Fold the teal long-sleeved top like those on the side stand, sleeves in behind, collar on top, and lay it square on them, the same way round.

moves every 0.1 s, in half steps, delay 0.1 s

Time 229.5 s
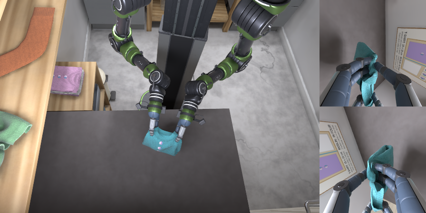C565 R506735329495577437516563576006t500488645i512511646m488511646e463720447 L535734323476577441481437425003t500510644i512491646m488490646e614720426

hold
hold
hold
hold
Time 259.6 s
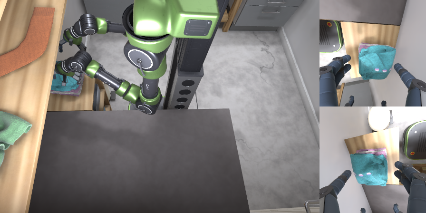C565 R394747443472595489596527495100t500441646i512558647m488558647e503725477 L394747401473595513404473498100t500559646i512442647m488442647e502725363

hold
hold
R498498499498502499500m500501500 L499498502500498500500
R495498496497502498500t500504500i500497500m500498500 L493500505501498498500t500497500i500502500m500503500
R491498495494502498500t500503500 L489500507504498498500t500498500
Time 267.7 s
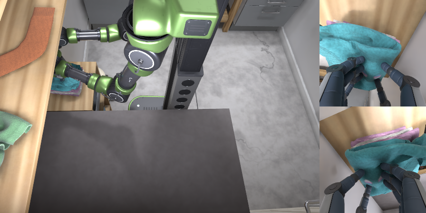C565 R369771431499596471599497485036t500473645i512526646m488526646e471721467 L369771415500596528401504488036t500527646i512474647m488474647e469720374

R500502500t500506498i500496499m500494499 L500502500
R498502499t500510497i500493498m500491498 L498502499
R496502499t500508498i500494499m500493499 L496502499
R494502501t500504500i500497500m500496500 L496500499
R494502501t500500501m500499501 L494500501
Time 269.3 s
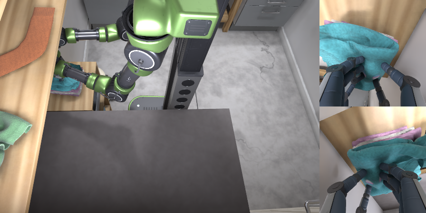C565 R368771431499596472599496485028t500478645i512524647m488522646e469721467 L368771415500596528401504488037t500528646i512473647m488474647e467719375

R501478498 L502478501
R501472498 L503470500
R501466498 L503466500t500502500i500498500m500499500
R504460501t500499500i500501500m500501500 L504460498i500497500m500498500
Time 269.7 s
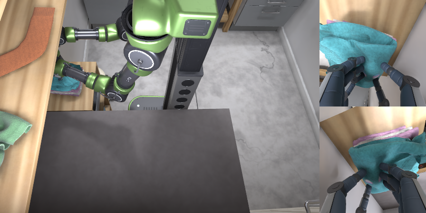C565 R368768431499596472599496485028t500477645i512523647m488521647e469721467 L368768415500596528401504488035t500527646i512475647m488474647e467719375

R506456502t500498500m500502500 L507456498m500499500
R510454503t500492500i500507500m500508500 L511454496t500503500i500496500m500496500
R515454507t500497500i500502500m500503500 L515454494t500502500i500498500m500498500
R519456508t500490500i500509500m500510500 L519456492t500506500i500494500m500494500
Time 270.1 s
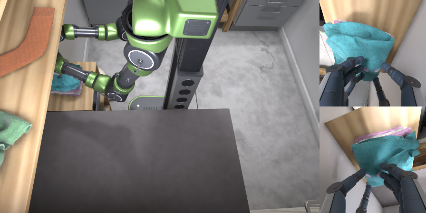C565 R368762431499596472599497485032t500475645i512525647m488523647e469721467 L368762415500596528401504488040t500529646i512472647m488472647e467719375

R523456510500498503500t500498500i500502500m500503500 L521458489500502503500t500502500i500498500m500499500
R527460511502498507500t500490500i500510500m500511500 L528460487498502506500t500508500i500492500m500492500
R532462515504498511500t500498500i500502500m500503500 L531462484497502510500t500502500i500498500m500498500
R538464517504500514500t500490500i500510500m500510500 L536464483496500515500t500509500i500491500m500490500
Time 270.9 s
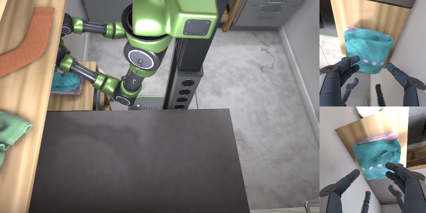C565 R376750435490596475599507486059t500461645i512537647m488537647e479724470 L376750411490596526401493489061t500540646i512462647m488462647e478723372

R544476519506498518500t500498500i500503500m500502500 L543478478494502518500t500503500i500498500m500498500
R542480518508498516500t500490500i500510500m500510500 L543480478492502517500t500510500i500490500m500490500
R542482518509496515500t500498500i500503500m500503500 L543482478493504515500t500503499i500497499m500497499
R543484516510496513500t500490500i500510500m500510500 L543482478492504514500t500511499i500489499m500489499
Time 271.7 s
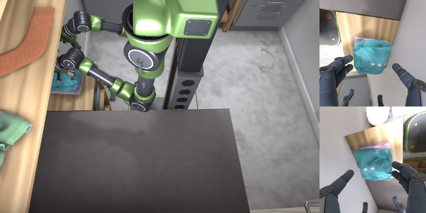C565 R389744441474595483596524490088t500447646i512552647m488552647e497725475 L389744404475595518403476493091t500555646i512446647m488446647e495725366

R531494512509498507500t500496500i500504499m500504499 L531492484491504508500t500503500i500497500m500497500
R527494508508498506500t500491500i500510499m500510499 L526496487492502507500t500509500i500491500m500491500
R522496507506498505500i500506499 L521496489493502505500
L515498491
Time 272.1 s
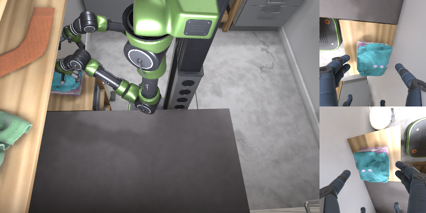C565 R394743443470595488595529493105t500438646i512560647m488560647e504725477 L393743401471595514404471497105t500562646i512440647m488440647e501725363

Rm500502500
hold
hold
hold
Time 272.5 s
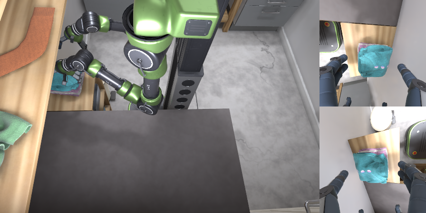C565 R395743444469594489595531495115t500434646i512565647m488566646e505725478 L395743400470595512405470498115t500567646i512435647m488435647e503725363

R512494504500500503500t500499500i500502500m500501500 L512494497500500503500t500501500i500498500m500499500
R522488507t500497500i500503500m500503500 L522490492501500506500t500502500i500497500m500497500
R536482513501500508500i500503500 L536482487501498508500
R546476516500502510500t500496500i500504500m500503500 L545478482500498510500t500503500i500497500m500496500
R552474518500502513500m500502500 L549474480500498513500
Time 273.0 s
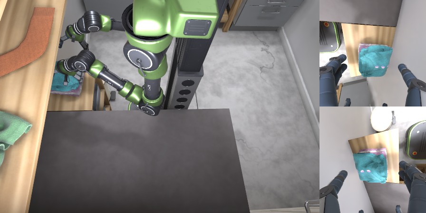C565 R398741445466594489594533495120t500431646i512568646m488568646e511724480 L398741399467594512406467497120t500569646i512432647m488432647e508725360

R554472519500502513500t500496500i500503500m500503500 L553472478500498513500t500504500i500496500m500496500
R554472519500502513500t500498500 L553472478500498513500m500498500
R554474519501502511500t500498500i500502500m500503500 L553472478500500513500t500503500i500497500m500498500
R548476517500500510500t500499500 L546476480500500510500m500499500
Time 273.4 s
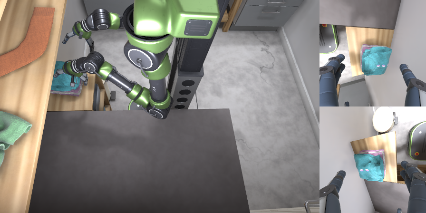C565 R405738448461591489592539494126t500427646i512571646m488571646e518723483 L404738396461592512408462496126t500573646i512428647m488428647e516724357

R539480513501500508500 L538480484501500508500
R525486510 L524486489
hold
L504496498499500502500
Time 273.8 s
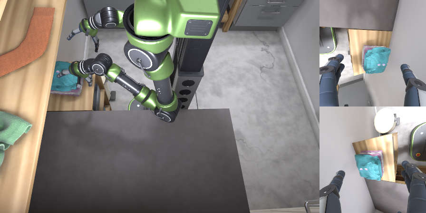C565 R411734450456589490590543494126t500426646i512573646m488574646e526720487 L411734393457589512410457496126t500574646i512427647m488427646e524721353

hold
hold
hold
hold
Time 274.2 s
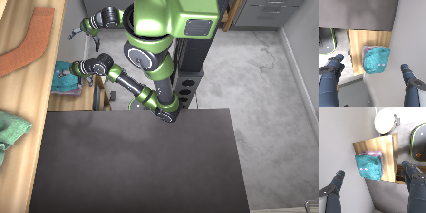C565 R412734451456589490590543494126t500426646i512573646m488573646e527720488 L411734393456589512410456496126t500574646i512427647m488427646e525721352

hold
hold
hold
hold
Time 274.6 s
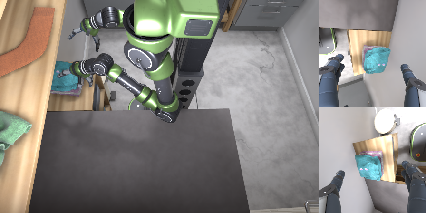C565 R412734451456589490590543494126t500426646i512573646m488573646e527720488 L411734393456589512410456496126t500574646i512427647m488427646e524721352

hold
hold
hold
hold
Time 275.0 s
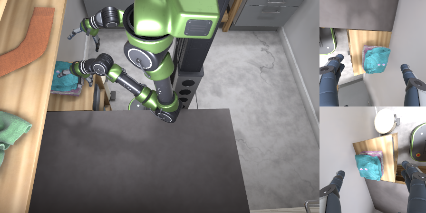C565 R412734451456589490590543494126t500426646i512573646m488573646e527720488 L411734393456589512410456496126t500574646i512427647m488427646e524721352

done
